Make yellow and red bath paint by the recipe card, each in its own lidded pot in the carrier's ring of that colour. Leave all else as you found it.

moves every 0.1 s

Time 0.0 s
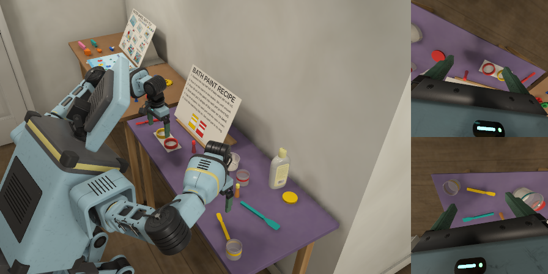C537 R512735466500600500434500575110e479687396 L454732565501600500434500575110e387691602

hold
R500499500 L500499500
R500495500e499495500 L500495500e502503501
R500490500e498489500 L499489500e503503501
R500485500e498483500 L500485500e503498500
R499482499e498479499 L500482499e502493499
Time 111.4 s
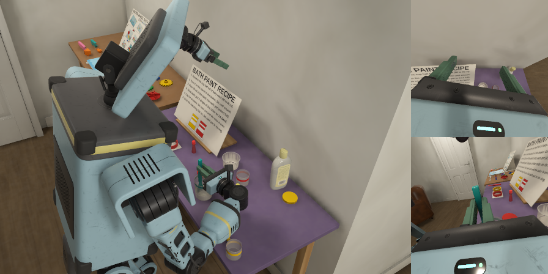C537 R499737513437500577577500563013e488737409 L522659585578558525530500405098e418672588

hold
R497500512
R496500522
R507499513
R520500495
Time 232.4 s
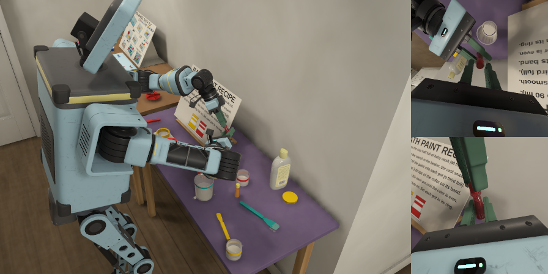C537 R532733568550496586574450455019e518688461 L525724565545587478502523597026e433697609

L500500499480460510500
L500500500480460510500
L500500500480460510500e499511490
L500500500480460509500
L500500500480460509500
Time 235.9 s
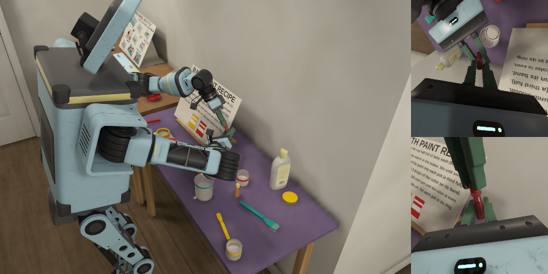C537 R533733568551495586573451454019e518689461 L525724565545587479490528595015e433700607

L500499499521542489500e501484513
L500499499521542490500
L500499499521541490500
L500500499520541490500
R501500501499499500500 L500500500520541490500
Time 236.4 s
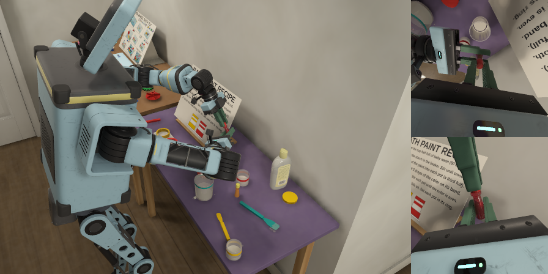C537 R532733568551495586574450454019e518689461 L525724564545586478557491582015e434692613

R500500501 L500500500521541490500
L500500500522541490500
L500500501522541490500
L500500501521540490500
L500500501521541490500
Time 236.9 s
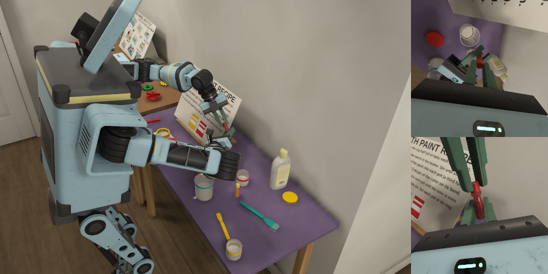C537 R533733568551495586573450454019e518689462 L525724564545587479589455503016e435686616

L500500501521542489500e501486506
L501500501521541489500
L501500501521541489500
L501500500521541489500
L501499500521541490500
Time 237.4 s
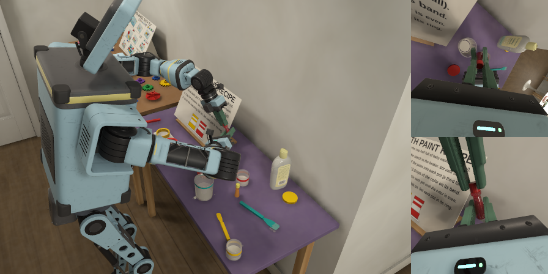C537 R533733568551495586573450454019e518689462 L525724565545587479557454432016e435679618

L501499499521541490500
L501499499520541489500
L500500499520540490500
L500500499516533492500
L500499499512524494500
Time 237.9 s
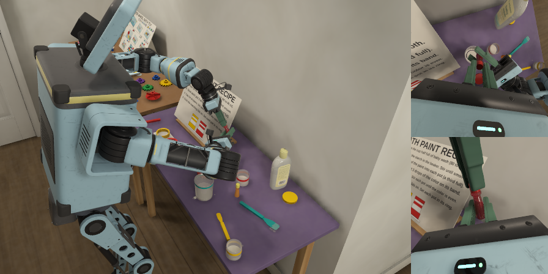C537 R533733568551495586574451454019e518689461 L525724565545587479485484403016e436675619

L500500499507513496500e501494501
L500500499
L500500499500502500500
hold
hold
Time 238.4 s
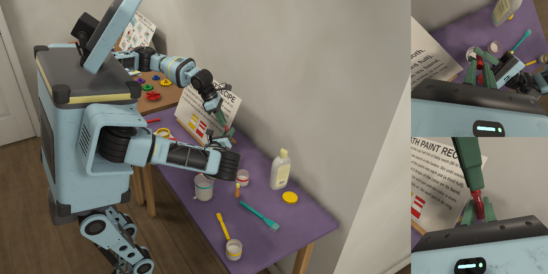C537 R532733568551495586574451454019e518689461 L525724565545587478477488403015e436673619

R500500501499499500521
hold
R500500500
L500500501
hold
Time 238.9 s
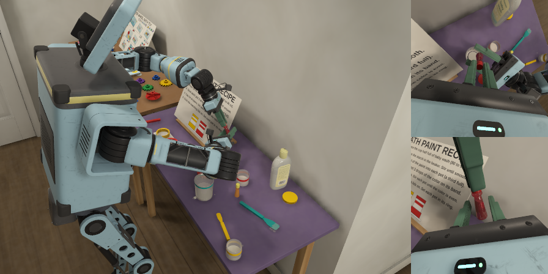C537 R532733568550496587574450455040e518688461 L525724564545587478476488404015e436673619

hold
hold
R493501488500500500510
R486501475e503498482 L499501501499497501500
R484499466500501501500e503496475 L496503502495486505500
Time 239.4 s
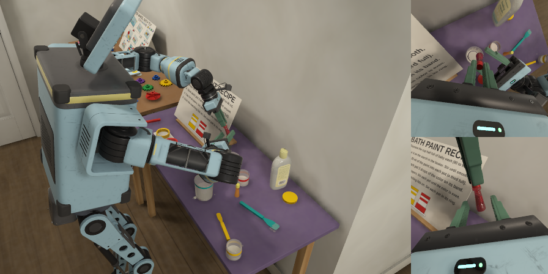C537 R529733563550496587574450455050e519688457 L525724565545587478478487403015e436673619

R486493464500502503500e503494471 L493506504490475508500
R496482466499505508500e505486467 L491508505487469510500
R508470469498509513500e507476467 L489510506487467511500
R517461473498511516500e507467468 L490508507488467510500
R521458475498512518500e506463471 L490509506488466510500
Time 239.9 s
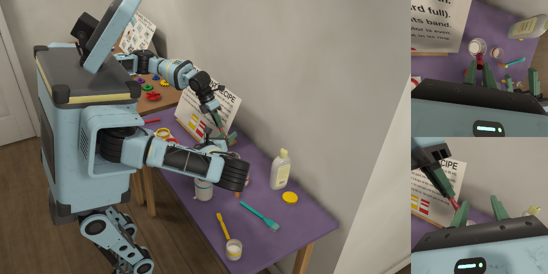C537 R529721545560508580576463447050e522678440 L520728568540590482536467413015e433677620

R521457476497512518500 L490508506489466509500
R520458476497512518500 L490509506490466509500
R521457477497511517500 L491508506490465509500
R521458477496510516500 L490508506490465509500
R523457478495509512500 L490509506491465509500
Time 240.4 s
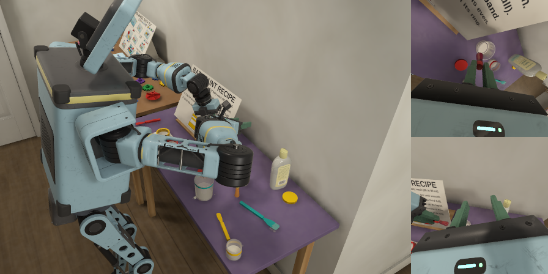C537 R541695530568536564572485432050e522656425 L514733571533594488588465469015e431683620

R524458480494508509500e491461483 L490508506491465508500
R526459480493506508500 L490509506491465508500
R527459479492504508500 L490508506491465508500
R526462476493503511500 L489509505491464508500
R525463474494503512500 L490507506493464507500
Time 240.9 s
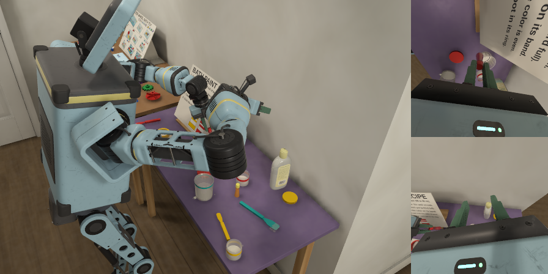C537 R556672519565555552568488428050e515638415 L508737575525596491590479537015e429688619

R525465473497502512500 L491508506493464506500
R525469472501502510500 L491509506493464506500e496508500
R522477474505502505500 L490508506494464506500
R517486478507503500500 L490508505495464506500
R510493487505502499500 L490508505496464506500
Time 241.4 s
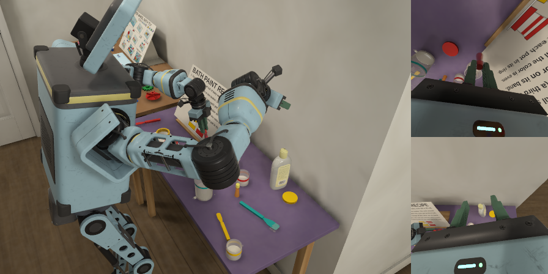C537 R567659505561558554566499425050e509636405 L503742578519598495546495588015e426693619

L490508506496464506500
L490508507496464506500
L490509506496463506500
L490508505496463506500
L490508505497464505500e495508498
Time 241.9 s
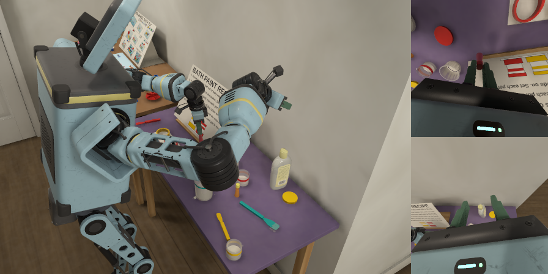C537 R567659505561558554566500425050e509637404 L497747581510599497478505598015e423699617

L490508506498464505500
L490508506499463505500
L489508505500463505500
L490508505500464504500
L492514505500469503500
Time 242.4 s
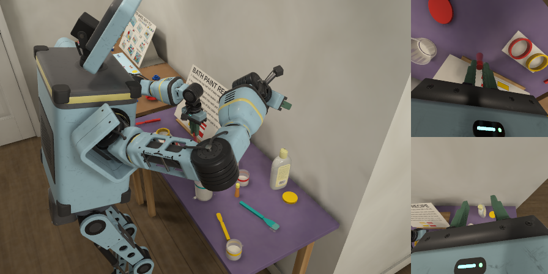C537 R567659505561558554566500425050e509637404 L492751584502600499421502561015e420705615

L493520504501476503500
L496525502501487502500
L499527501500496500500
L500523500e498504498
L500515500
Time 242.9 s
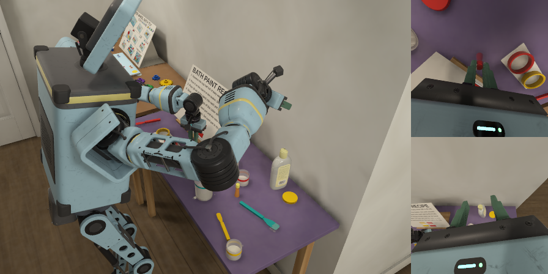C537 R567659505561558554566500425050e509637404 L490764585500600500412500547015e418710612

L500506500
L500503500
hold
hold
L500503500500500500518
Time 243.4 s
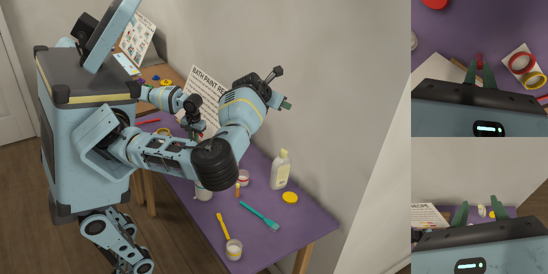C537 R567659505561558554566500425050e509637404 L490764585500600500412500547015e418710612

hold
hold
hold
hold
hold
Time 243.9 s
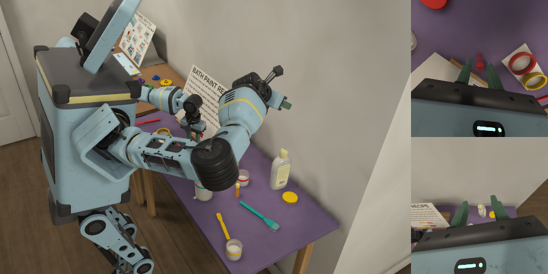C537 R567659505561558554566500425050e509637404 L490765585500600500412500547033e418710611

hold
L500491500500500500517
L500480500
L500474500
L500473499
